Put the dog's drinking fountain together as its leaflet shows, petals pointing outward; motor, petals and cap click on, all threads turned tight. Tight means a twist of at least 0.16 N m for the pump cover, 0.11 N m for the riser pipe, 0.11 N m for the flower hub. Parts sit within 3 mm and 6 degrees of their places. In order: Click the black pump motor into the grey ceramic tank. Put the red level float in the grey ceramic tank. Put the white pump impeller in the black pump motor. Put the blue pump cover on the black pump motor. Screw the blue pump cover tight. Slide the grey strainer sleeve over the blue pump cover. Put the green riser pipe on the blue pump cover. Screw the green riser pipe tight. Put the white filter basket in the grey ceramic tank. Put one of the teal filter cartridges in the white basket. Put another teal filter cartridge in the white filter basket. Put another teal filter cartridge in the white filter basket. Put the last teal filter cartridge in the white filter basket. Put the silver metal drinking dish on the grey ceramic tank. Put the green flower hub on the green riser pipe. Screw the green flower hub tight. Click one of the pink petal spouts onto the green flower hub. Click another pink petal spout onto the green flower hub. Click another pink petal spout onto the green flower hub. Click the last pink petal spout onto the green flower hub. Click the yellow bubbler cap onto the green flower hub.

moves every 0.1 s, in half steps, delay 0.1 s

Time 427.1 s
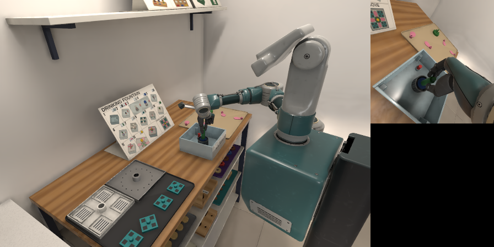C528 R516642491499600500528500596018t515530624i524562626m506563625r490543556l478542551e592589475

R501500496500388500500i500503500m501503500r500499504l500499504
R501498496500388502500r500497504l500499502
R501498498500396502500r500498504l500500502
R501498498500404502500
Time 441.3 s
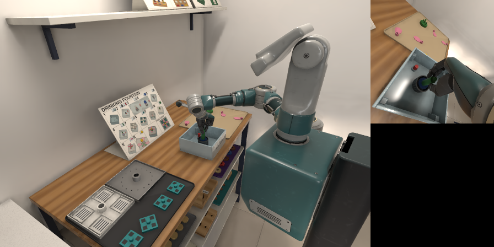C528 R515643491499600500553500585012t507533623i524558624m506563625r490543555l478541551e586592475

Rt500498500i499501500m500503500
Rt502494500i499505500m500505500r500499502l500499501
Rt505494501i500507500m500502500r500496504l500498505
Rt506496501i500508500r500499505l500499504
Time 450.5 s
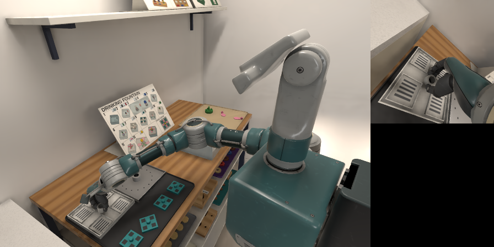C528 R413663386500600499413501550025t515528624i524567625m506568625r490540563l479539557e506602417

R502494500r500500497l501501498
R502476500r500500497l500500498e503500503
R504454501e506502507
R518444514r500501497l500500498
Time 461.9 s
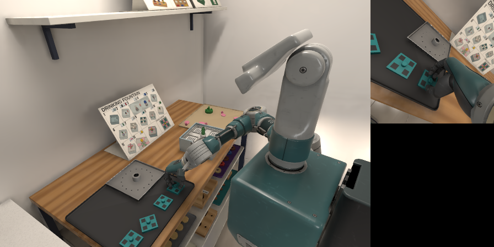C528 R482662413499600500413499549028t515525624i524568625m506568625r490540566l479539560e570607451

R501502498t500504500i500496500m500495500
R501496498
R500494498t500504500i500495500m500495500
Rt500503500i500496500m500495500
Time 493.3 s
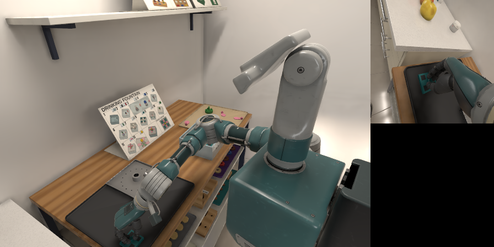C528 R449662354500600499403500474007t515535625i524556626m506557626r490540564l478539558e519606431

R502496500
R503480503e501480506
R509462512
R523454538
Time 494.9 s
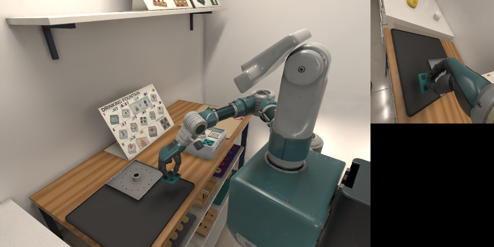C528 R479640406499600499404499472007t515535624i524556625m506557626r490541561l479540555e575590453

R555476588
R555478588501498498500
R554476590
R554478590
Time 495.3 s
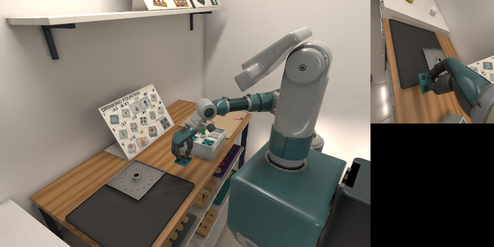C528 R492635428500600500404500472007t515535624i524556625m506557626r490541561l479540555e594588451

R555476588
R555476588
R555476588
R555478588
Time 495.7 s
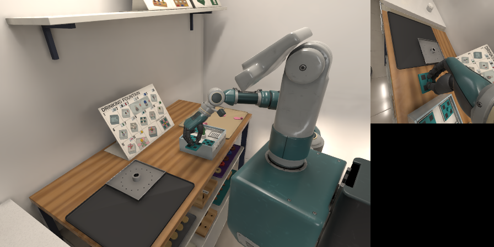C528 R504630448500600500404500471007t515535624i524556625m506557626r490541561l479540555e606588447

R555478588500498500500
R554478590
R554480590
R556488590501500498500
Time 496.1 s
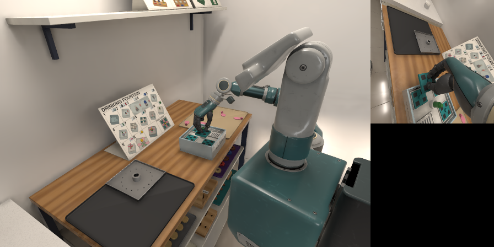C528 R515625467499600499404499470007t515535624i524556625m506557626r490541561l479540555e612588445

R555498588
R555514586501498498500
R552532580
R542556564
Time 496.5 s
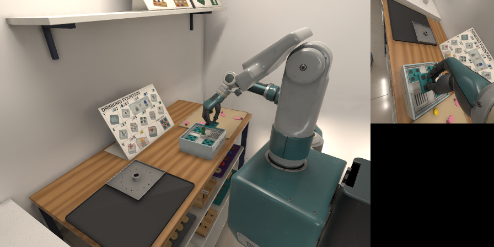C528 R526626484500600499405500470007t515535624i524556625m506557626r490541561l479540555e611589445

R528574543e491506506
R515570521e493504504
R506550509
R502528500
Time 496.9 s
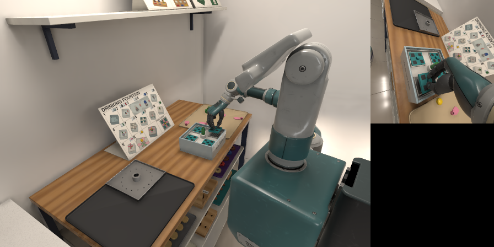C528 R532641496500600499405500470007t515535624i524556625m506557626r490541561l479540555e609590446

hold
hold
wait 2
Rt499505499
R499496496
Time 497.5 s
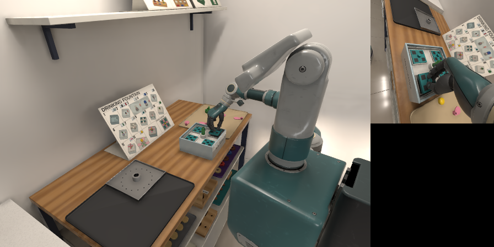C528 R532643496500600500405500470007t515535624i524556625m506557626r490541561l479540555e609591446

hold
hold
hold
R499502494504500501500
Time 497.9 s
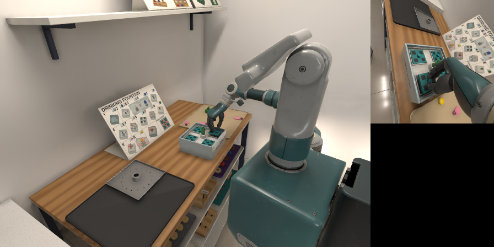C528 R532643496500600500405500470007t515535625i524556625m506557626r490541561l479540555e609591446

R499508494507500503500
R501512494
R501514496
R499514496
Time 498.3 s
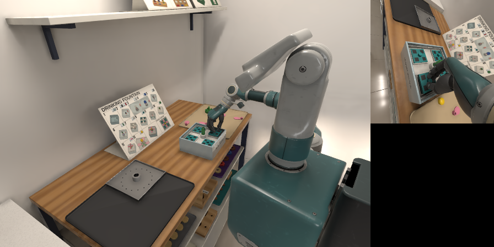C528 R532645495499600503405500470007t515535625i524556625m506557626r490541561l479540555e610591445

R499512496
R499506496
hold
hold
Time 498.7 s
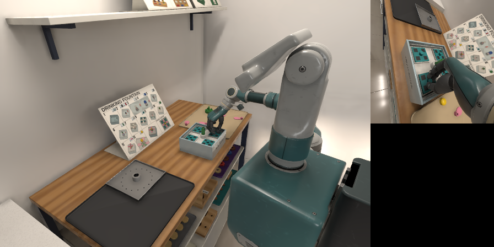C528 R532647495499600503405500470008t515534625i524556626m506557626r490541561l479540555e610592445

Rt500503499i500499500m500498499
Rt501500500i500499500m500499500
Rt500499500i500501500m500501500
Rt500498500i500502500m500502500
R501498498t500498500i500503500m500503500
Rt500497500i500503500m500503500
Rt500493500i500508500m500508500r500500502l500500502
Rt500495500
R499496496m500504499r500500502
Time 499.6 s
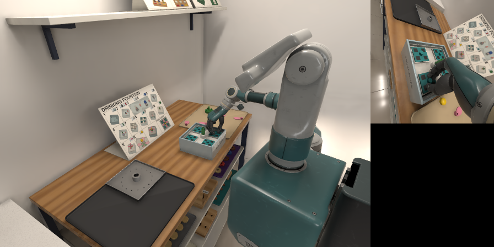C528 R532648495499600503405500470015t515531625i524560626m506561626r490541561l479540555e610592445

R499480496r500500502l500500502
R499456496t500502500i500499500m500498500r500500502
R491430490t500496499i500505500m500504500r500500502
R479412482t500490500i500510500m500510500l500499501
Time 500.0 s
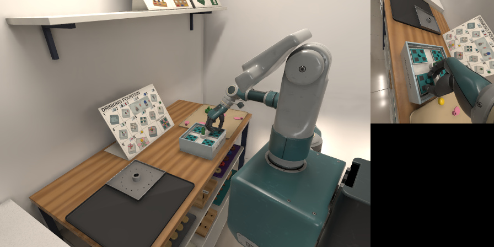C528 R532643495499600503405500470024t515527625i524566626m506566625r490541564l478540558e611591445

R462416470t500488500i500512500m500512500r500499501
R445434457t500492500
R430462446498502500500l501500501e476486510
R420488439e472490511
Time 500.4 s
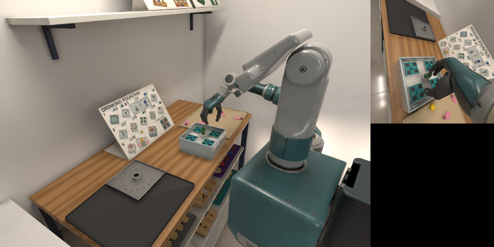C528 R525627490499600503405500470046t515516625i524577626m506578626r490540566l478539559e608588446

R415508436e468494512
R415518436e462506515
R415522436500502500500e458506514
R415526436e452506515
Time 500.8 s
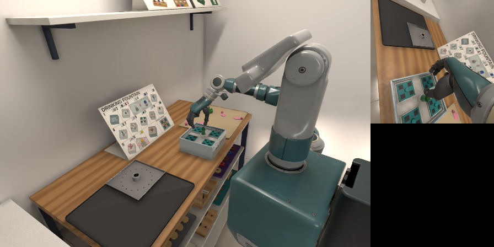C528 R510627479500600502404500471048t515515625i524578626m506578626r490540566l479539560e602587449

R415524436e448506514
R417524435e445506513
R417526435499500502500e441502510
R417524435499502502500
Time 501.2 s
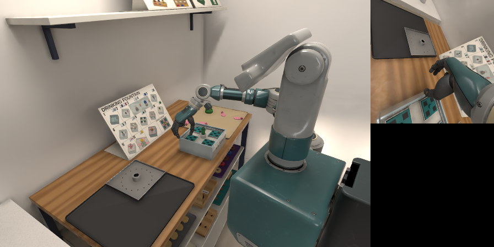C528 R492632466500600502404501471048t515515625i524578626m506578626r490540566l479539560e591588452

R417524435
R417526435
R416526437
R416524437500502500500e421502498
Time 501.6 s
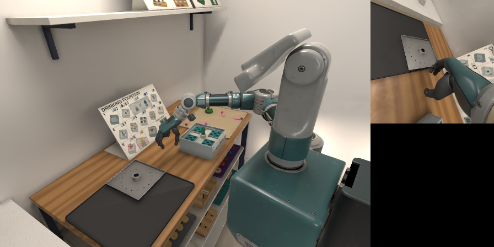C528 R472639451500600501404500472048t515515625i524578626m506578626r490540566l479539560e576589453

R417524435e418500492
R417524435
R420528437
R420528439499500502500
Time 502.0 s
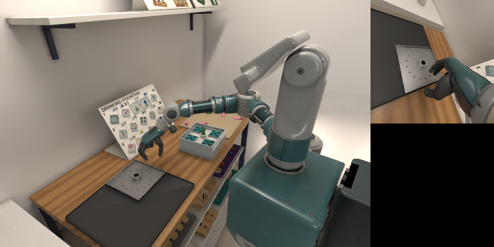C528 R454644438500600500404500473048t515515625i524578626m506578626r490540566l479539560e558590452

R432528446e429514477
R450526460e444510480
R472520476500502500500
hold
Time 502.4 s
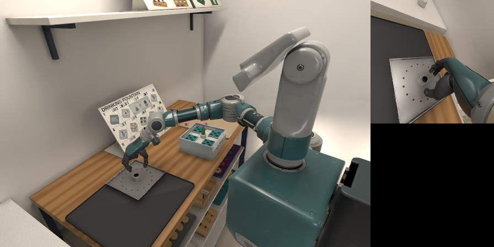C528 R439650427500600499404499473048t515515625i524578626m506578626r490540566l479539560e543592447

hold
R501498498
hold
R499502496
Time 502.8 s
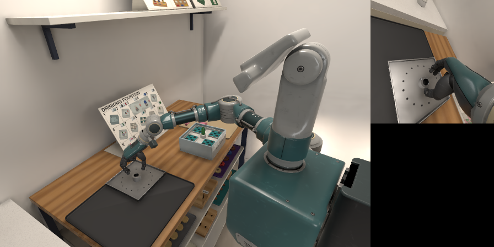C528 R438652426500600499403500474048t515515625i524578626m506578626r490540566l479539560e542593447

R501512498
R501524498
R501530498
R499530496t500505500i500496500m500496500
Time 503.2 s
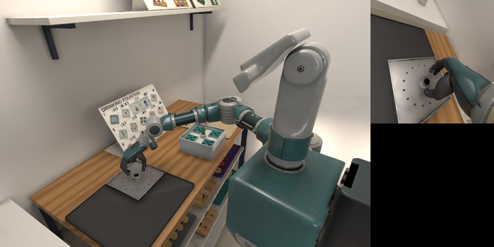C528 R438653426500600499404500474048t515515625i524578626m506578626r490540566l479539560e542594447

R500526498502500501500t500510500i500491500m500491500
R501522498t500504500i500498500m500499500
Rt501510498i499495499m500495498r500500498l500500498
Rt500499500i500495500m500495500r499500500l500499500
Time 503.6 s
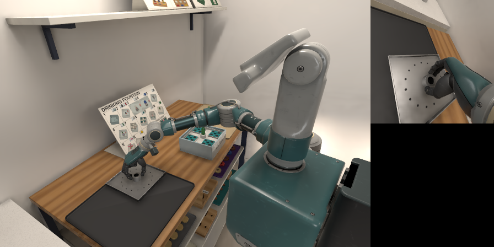C528 R438660426499600500404499474036t515522625i524572626m506573626r490540566l479539560e542597446

R499498496i500495500m500495500r500500501
Rt500503500i500499500m499500500r500500501l500500501
Rt501514497i499498499m500498498r500501498l500501498
Rt502522494i499494498m500494497r500500497l501500497
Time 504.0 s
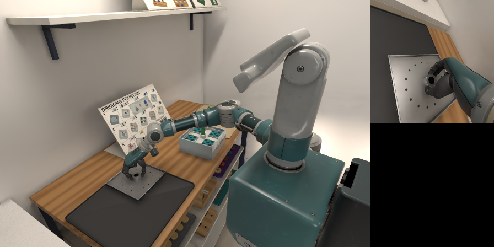C528 R438660426499600500404499474033t515521625i524569626m506570625r490540566l479539560e541597446

Rt502521494i499492498m500492498r500500497l501500497
Rt502520494i499489497m500490497r500500497l501500497
Rr500500497
Rr500500497l500500498
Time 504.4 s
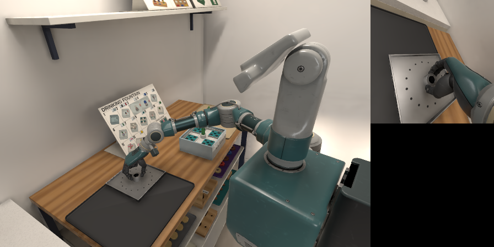C528 R438661426499600500403499474030t515525624i524570625m506570625r490540562l479539556e542597446

R500492498i499490498r500500497l500500498
R501472498
R504450501t501520494r500501498l500501498e505474505
R522438515e526466513
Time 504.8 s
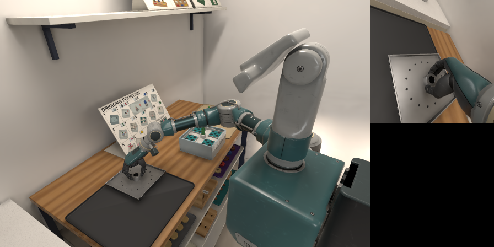C528 R438659426499600500404499474030t516525624i524569625m506570625r490540559l479539553e542597446

R544438531
R565442549r500501499l500501499
R576450560
R581458565
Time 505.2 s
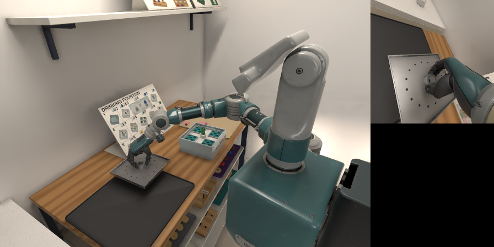C528 R446647433499600500404499474030t515525624i524569625m506570625r490541557l478541552e551590450

R582460563r499501499l500501499e579490514
R582462563e578490509
R583464565e575492505
R583466565
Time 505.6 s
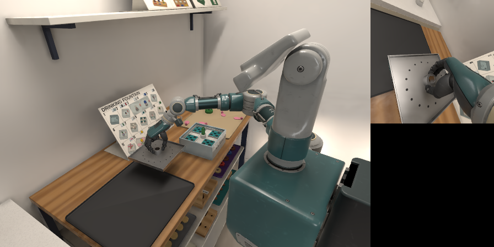C528 R464638447499600500404499474030t515525624i524569625m506570625r490542556l478542551e569588453

R583464565500498500500
R583464565
R583464565
R583466565
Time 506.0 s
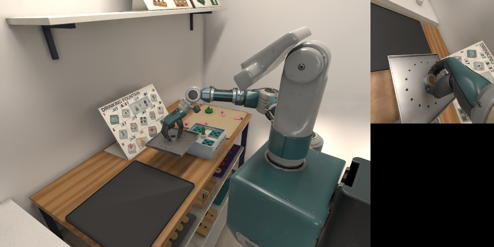C528 R481632462498600500404498473029t515525624i524569625m506570625r490542556l478542551e584588453

R583468565
R585472566
R585478566
R585486564t503520495r500501499
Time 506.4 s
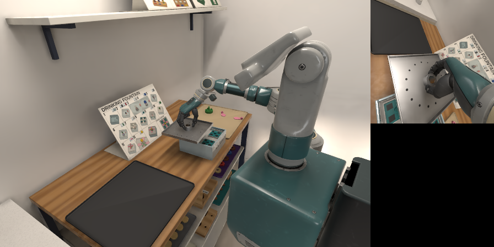C528 R497626475498600500404498473030t515525624i524569625m506570625r490542556l478542551e595588451

R577498558
R555514543
R532526521
R512516507
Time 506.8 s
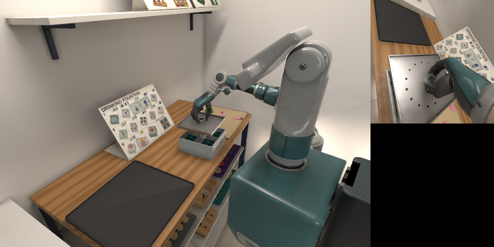C528 R515626490498600500404498473030t516525624i524569625m506570625r490543555l478542551e601589449

hold
R499496496
hold
hold
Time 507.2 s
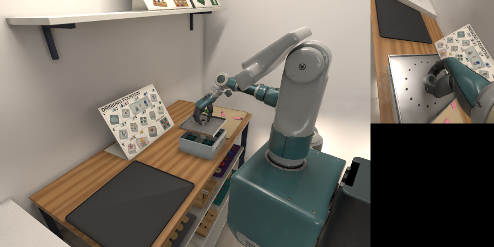C528 R516628491498600500404499473030t516525624i524569625m506570625r490543555l478542551e602589449

R501504498
R501514496502502501500
R501520496
R501520496e502494501
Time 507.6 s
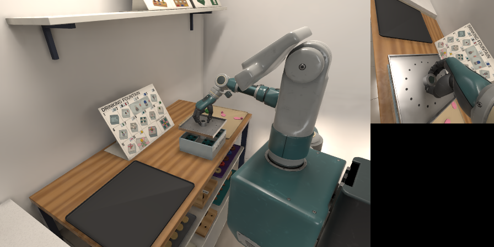C528 R516630491498600501404498473030t516525624i524569625m506570625r490543555l478542551e602590449

R499520496
R499516496
R499518496
R499514496
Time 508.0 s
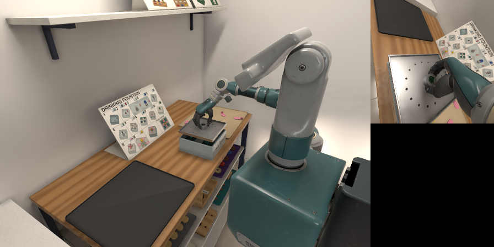C528 R516635491498600501404498474030t516525624i524570625m506570625r490543555l478542551e603590448

R501508496
hold
hold
hold
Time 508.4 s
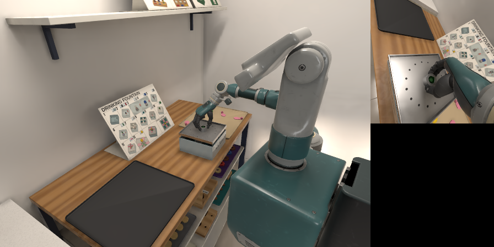C528 R516638491498600501404498474030t516525624i524570625m506570625r490543555l478542551e603590448

R500502498
R500508498
R499510496
R499510496
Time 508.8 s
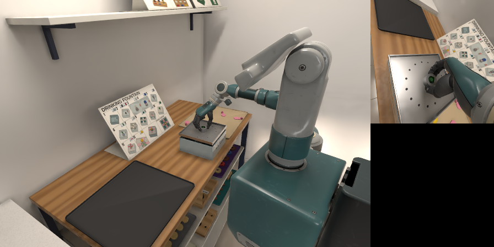C528 R516639491498600501404498474030t516525624i524570625m506570625r490543555l478542551e603591448

R499510496
R501510496
R501504496
hold
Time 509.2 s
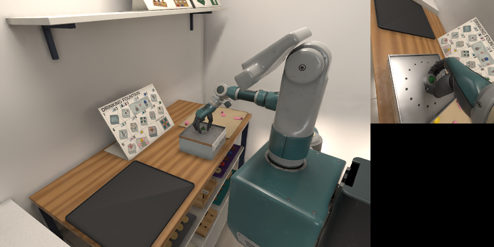C528 R516642491498600501404498474030t516525624i524570625m506570625r490543555l478542551e603591448

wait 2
Rt501515496i498492498m500493498
Rt500505499i499497499m500497499
Rt500499500i500501500m500501500
Rt500499500m500501500
Rt500499500i500502500m500502500
Rt500498500i500502500m500502500
Rt500494500i500505500m500505500r500499501l500499501
R499492496i500504500r500499502l501497503
R499476496m500502500r500500505l501498505
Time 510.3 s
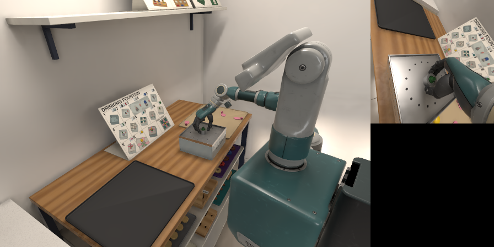C528 R516642491498600501404498474036t516522624i524573625m507574625r490543556l478542551e603592448

R499458496r500499504l500499503
R500446498r500499507l500501504
R501444498l500500503
R499454496r500499504
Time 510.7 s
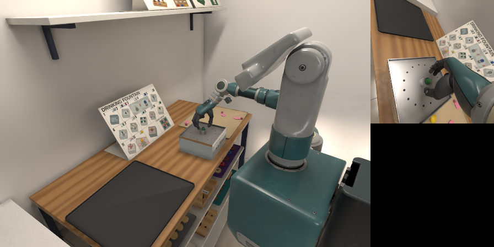C528 R516636491498600501404498474044t515518624i524576625m507577625r490541561l478540555e603590448

R499468496l500500501
R499484496l501500501
hold
R501498496
